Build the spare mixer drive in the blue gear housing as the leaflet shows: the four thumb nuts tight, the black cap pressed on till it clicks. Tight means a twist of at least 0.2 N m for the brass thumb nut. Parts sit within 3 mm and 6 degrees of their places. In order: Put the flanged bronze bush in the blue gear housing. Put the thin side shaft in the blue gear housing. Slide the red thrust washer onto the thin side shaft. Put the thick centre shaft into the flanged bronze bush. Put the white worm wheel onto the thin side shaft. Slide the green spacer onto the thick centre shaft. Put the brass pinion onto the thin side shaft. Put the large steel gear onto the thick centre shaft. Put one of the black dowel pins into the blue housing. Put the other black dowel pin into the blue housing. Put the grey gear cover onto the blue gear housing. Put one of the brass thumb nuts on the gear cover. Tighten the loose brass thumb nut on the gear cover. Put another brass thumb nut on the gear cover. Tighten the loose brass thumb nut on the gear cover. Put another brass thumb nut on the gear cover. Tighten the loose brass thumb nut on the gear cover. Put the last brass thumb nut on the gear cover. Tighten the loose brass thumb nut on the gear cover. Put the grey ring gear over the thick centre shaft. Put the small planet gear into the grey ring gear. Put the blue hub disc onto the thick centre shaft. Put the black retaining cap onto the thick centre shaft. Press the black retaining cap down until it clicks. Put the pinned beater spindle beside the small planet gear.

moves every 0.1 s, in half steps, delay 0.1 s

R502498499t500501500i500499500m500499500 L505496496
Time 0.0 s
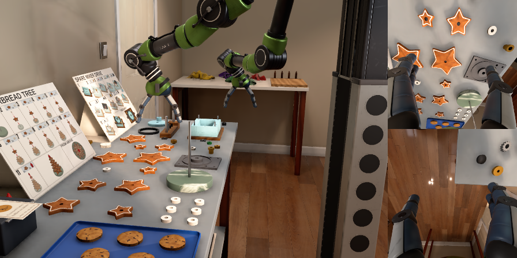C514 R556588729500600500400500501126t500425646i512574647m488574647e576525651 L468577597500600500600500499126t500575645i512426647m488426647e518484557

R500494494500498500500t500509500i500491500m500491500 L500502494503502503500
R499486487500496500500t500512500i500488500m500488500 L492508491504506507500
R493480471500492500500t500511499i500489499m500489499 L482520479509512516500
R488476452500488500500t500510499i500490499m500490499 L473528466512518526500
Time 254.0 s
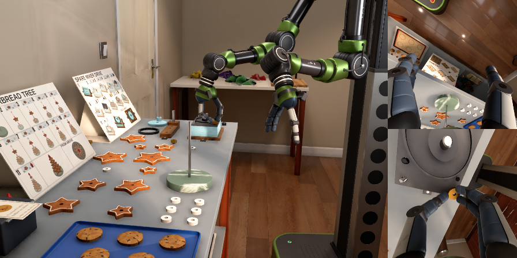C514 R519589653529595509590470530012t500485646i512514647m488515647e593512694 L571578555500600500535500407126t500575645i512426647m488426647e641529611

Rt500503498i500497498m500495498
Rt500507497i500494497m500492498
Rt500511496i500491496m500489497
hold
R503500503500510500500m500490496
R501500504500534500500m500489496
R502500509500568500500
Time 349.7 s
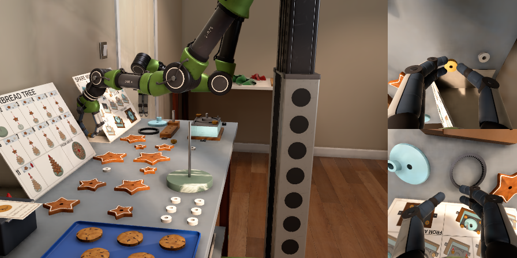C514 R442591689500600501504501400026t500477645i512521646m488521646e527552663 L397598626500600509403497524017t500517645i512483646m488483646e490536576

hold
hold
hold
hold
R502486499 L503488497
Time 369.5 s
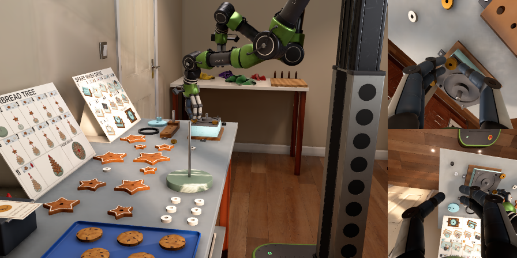C514 R528537715497600501507501400026t500477645i512521646m488521646e606524693 L499589658514595474457530585024t500521646i512480647m488480647e568511609

L502498499
hold
hold
L500498497498476501500
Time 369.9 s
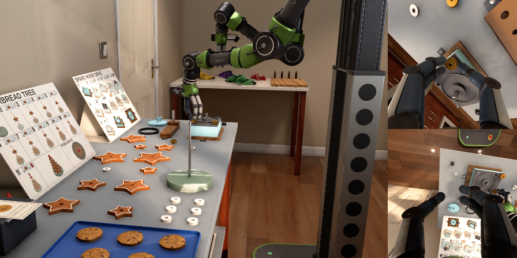C514 R528537715497600501507501400026t500477645i512521646m488521646e606524693 L499589658516595475449530581024t500521646i512480647m488480647e568511609

L499498496500456500500
L497498497500458500500
L500500497500474500500
hold
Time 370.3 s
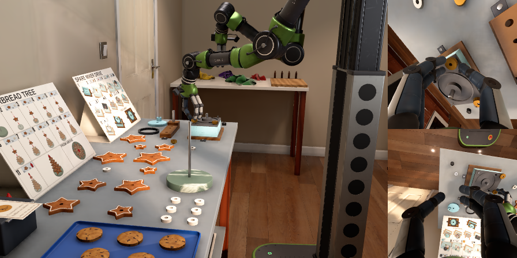C514 R528537715497600501507501400026t500477645i512521646m488521646e606524693 L499589658520595478436530571024t500521646i512480647m488480647e568511609

L502498499
L502498499
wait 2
Lt500495500i500504500m500505500
Lt500494500i500505500m500506500
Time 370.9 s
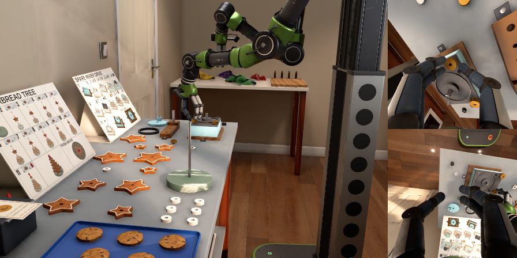C514 R528537715497600501507501400026t500477645i512521646m488521646e606524693 L498589658521595479433530568024t500521646i512480647m488480647e568511609

Lt500494500i500505500m500506500
Lt500494500i500505500m500506500
Lt500499500i500505500m500506500
L503500497t500497499i500503499m500502499
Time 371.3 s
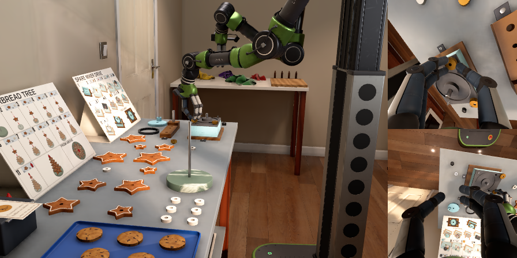C514 R528537715497600501507501400026t500477645i512521646m488521646e606524693 L498589658521595479433530568013t500515646i512485647m488486648e568511609

Lt500493496i500505497m500505497
Lt500488495i500508496m500508496
L502500499500504500500t500488495m500509496
L504500499501526502500t500489496i500509497
L507498502501556502500
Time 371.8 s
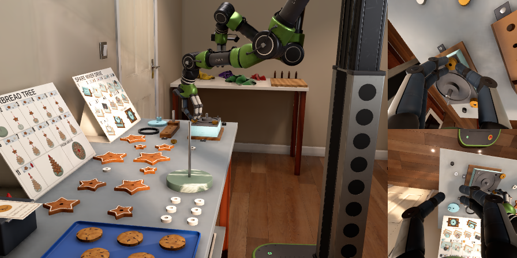C514 R528537715497600501507501400026t500477645i512521646m488521646e606524693 L498589658521595478433530568012t500514645i512485647m488486647e568511609

L510498502500594500500
L511500501500624500500
L513500499500644500500
L514498498503654500500
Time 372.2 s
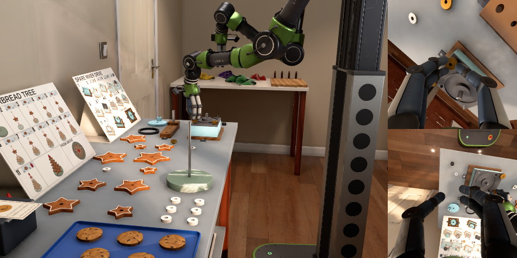C514 R528537715497600501507501400026t500477645i512521646m488521646e606524693 L499589658510595471467531589011t500514645i512485647m488487647e568511609

L514498495502656499500
L513498494503658497500
L512498492502658499500
L509498489502658499500
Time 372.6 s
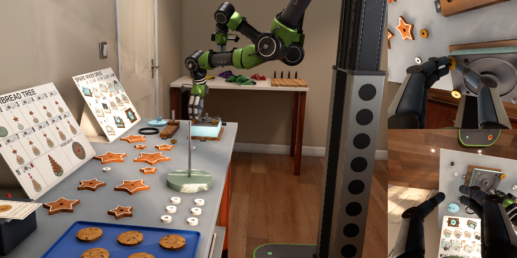C514 R528537715497600501507501400026t500477645i512521646m488521646e606524693 L501589658485595473546531583011t500514645i512485647m488487647e570512609

L508498488500656497500
L505498488500656497500
L502498487499656498500
L501498489499656498500
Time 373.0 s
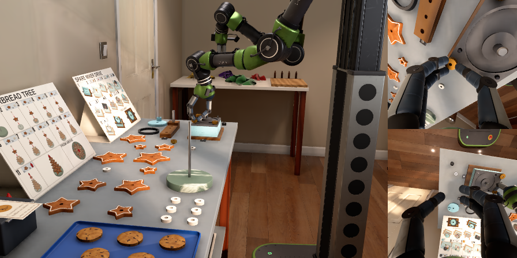C514 R528537714497600501507501400026t500477645i512521646m488521646e606524693 L502589656469595495593531517011t500514645i512485647m488487647e571513607

L498498489499658498500
L496498490497658497500
L493498492497658500500
L493498495497656500500
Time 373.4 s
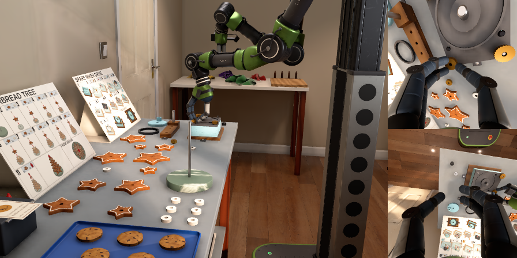C514 R528537714497600501507502400026t500477645i512521646m488521646e606524693 L501589655476595520573531440011t500514645i512485647m488487647e571514606

L492498497497658500500
L492498499496658501500
L493498501497658503500
L493498504498658501500
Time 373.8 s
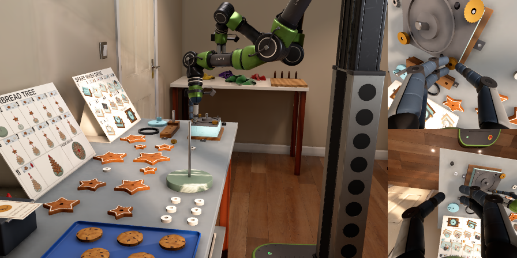C514 R528537714497600501507502400026t500477645i512521646m488521646e606524693 L499589655500595531501531405011t500514645i512485647m488487646e569513607

L495498507498658501500
L497498508500658503500
L498498510500658503500i500509496m500507497
L501498510500658503500
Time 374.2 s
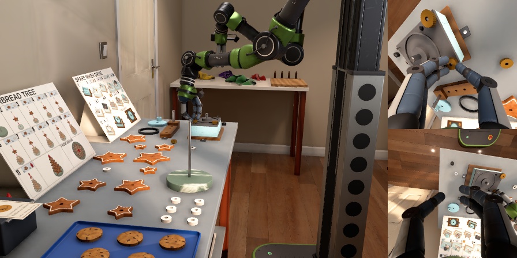C514 R528537715497600501507501400026t500477645i512521646m488521646e606524693 L498589656524595520428531439011t500514645i512485647m488488646e568512608

L504498510500658503500
L504498510503648503500
L502498506503608503500
hold
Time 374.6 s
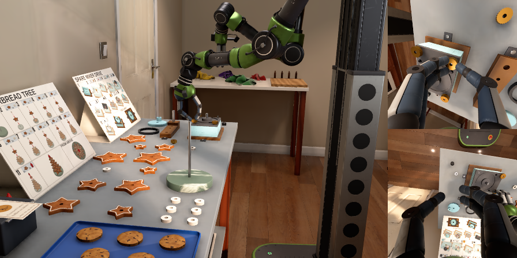C514 R528537715497600501507501400026t500477645i512521646m488521646e607524693 L498589657530595494406531516011t500515646i512486647m488488646e567511609

L502498499501526502500
hold
hold
hold
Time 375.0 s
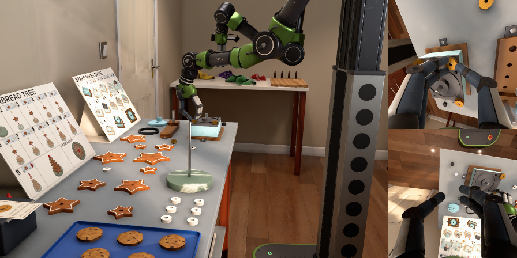C514 R529537715497600501507501400026t500477645i512521646m488521646e606524693 L498589658527595487414530540011t500514645i512485647m488487646e568511609

hold
Lt500495498i500505498m500504499
Lt500501500i500501500m500501500
Lt500502500i500498500m500498500
Lt500503500i500497500m500497500
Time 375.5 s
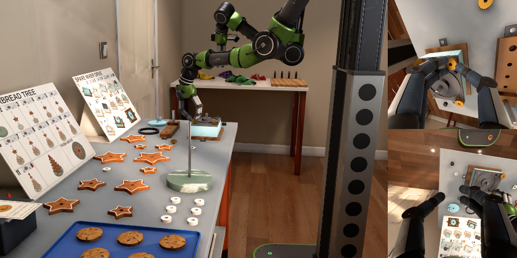C514 R528537715497600501507501400026t500477645i512521646m488521646e606524693 L498589658527595487414530541012t500514645i512485647m488487647e568511609

Lt500503500i500496500m500496500
Li500498500
hold
Lm500499500
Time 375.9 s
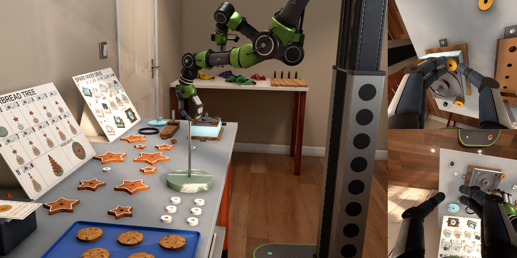C514 R528537715497600501507501400026t500477645i512521646m488521646e606524693 L498589657527595487414530540019t500519646i512481647m488483647e568511609

L502498499500486500500m500499500
L502498496500460500500
L501498492500424500500
L502498487500388500500
L501498486501364502500
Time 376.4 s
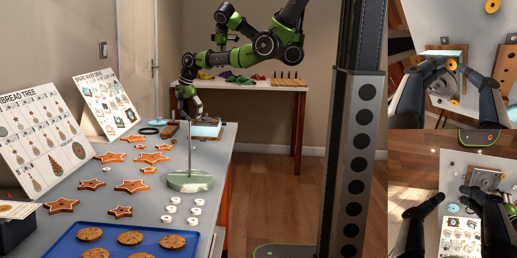C514 R528537715497600501507501400026t500477645i512521646m488521646e606524693 L498589657529595492408531524020t500519646i512481647m488482647e568511609

L504500486500350503500
L505500488498346501500
L508500488498344501500
L509498489498344501500
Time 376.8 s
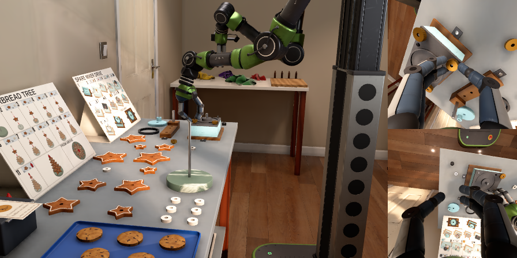C514 R528537715497600501507501400026t500477645i512521646m488521646e606524693 L499589656526595516418531452020t500519646i512481647m488482647e569512608

L511498491498344501500
L512498495497344500500
L513498497499344498500
L513498499499344498500
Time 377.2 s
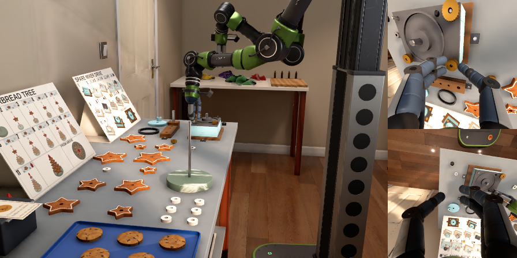C514 R528537715497600501507501400026t500477645i512521646m488521646e606524693 L500589655505595530484531406020t500519646i512481647m488482647e570513607

L514500501499344498500
L513500502499344498500
L511498504499344498500
L508498506499344498500
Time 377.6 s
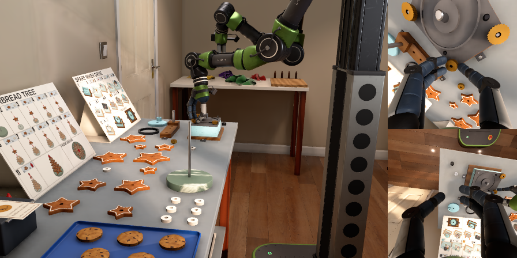C514 R528537715497600501507501400026t500477645i512521646m488521646e606524693 L501589656480595523562531428020t500519646i512481647m488482647e571513607

L507498508500344497500
L505498509502344499500
L504498510502342499500
L501498510502342499500
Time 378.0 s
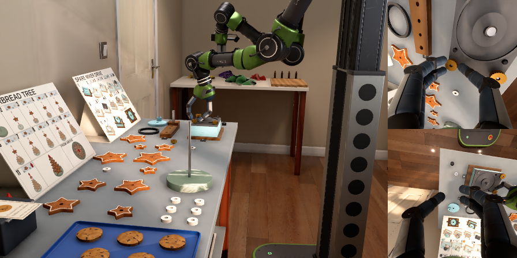C514 R528537715497600501507501400026t500477645i512521646m488521646e606524693 L501589657469595499595531501020t500519646i512481647m488482647e571513608

L498498510502342499500
L495500507502344499500
L494498505502344499500
L493498504503344500500
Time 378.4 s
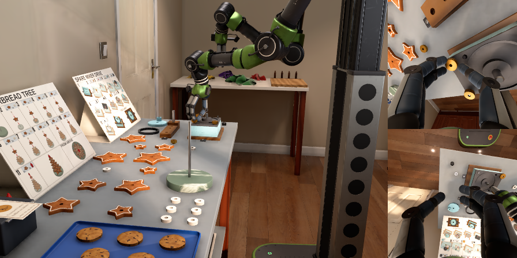C514 R528537715497600501507501400026t500477645i512521646m488521646e606524693 L501589658481595476560531574020t500519646i512481647m488482647e569512609

L491498502501344502500
L490500498501344502500
L490498495501344502500
L492498497503370503500
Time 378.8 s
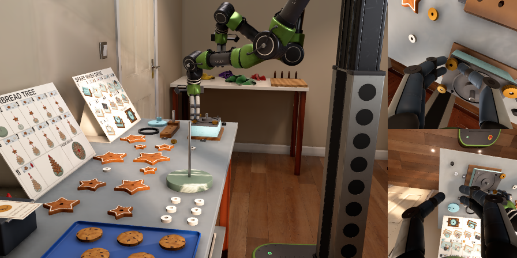C514 R528537715497600501507501400026t500477645i512521646m488521646e606524693 L499589658507595470481531593020t500519646i512481647m488482647e568511609

L494498500503416503500
hold
hold
hold
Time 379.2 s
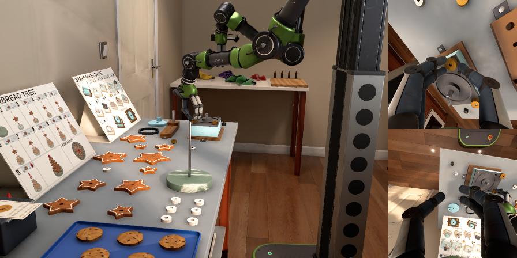C514 R528537715497600501507501400026t500477645i512521646m488521646e606524693 L498589658521595479434530569020t500519646i512481647m488482647e568511609

hold
hold
Lt500495500i500505500m500505500
Lt500494500i500506500
Lt500494500m500505500
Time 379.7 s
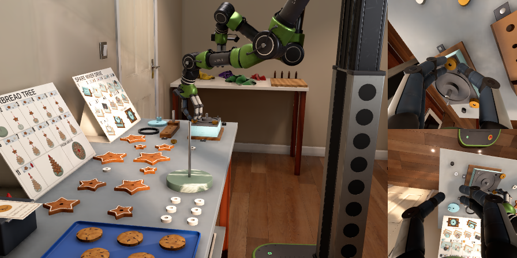C514 R528537715497600501507501400026t500477645i512521646m488521646e606524693 L498589658521595479432530568018t500518646i512482647m488483647e568511609

Li500506500m500506500
L503500497t500500499i500507499m500506499
Lt500497499i500503499m500502499
Lt500493497i500505497m500505497
Lt500488496i500508497m500507497
L502500499500504500500t500487495i500510496m500510496
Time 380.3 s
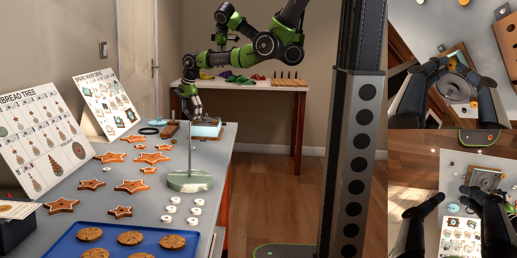C514 R528537715497600501507501400026t500477645i512521646m488521646e606524693 L498589658521595479433530568012t500515646i512486647m488486647e568511609

L504500499500528500500i500511496
L507500502500558500500m500511496
L510500502500594500500
L514500501500624500500
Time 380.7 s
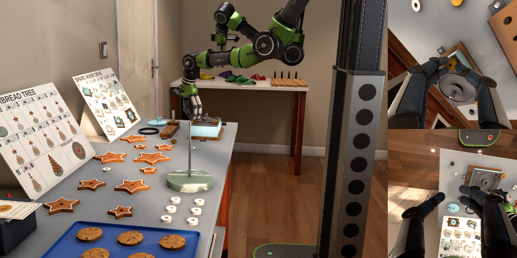C514 R528537715497600501507501400026t500477645i512521646m488521646e606524693 L499589658517595475446530579011t500514646i512485647m488486647e568511609

L516500500502644499500
L517500498502652499500
L516500497502656499500
L515500492502656499500
